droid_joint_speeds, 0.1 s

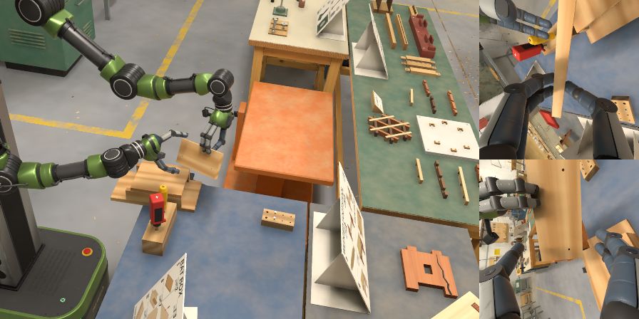R joints -16 -2 105 89 -34 79, 607 36 1038, 71 53 -46, -14 -54 -83, 111, tips 0 -64 145, 12 64 147, -12 64 147. L joints -7 48 62 4 -98 -115, 711 52 1061, -21 -61 -77, 53 59 -61, 9, tips 0 14 144, 12 -12 146, -12 -12 146. Torso joints 677. Base. Camera 911 -1235 2108, -6 77 -64, 98 15 9

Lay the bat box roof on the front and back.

[0.00, 0.00, 0.00, 0.00, 0.00, 0.00, 0.11, 0.000, 0.000, 0.000, 0.000, 0.000, 0.000, 0.000, 0.000, 0.000, -0.02, 0.00, -0.05, -0.04, 0.08, -0.17, 1.00, 0.000, 0.000, 0.000, 0.000, 0.000, 0.000, 0.000, 0.000, 0.000, 0.000, 0.000, 0.000, 0.00]
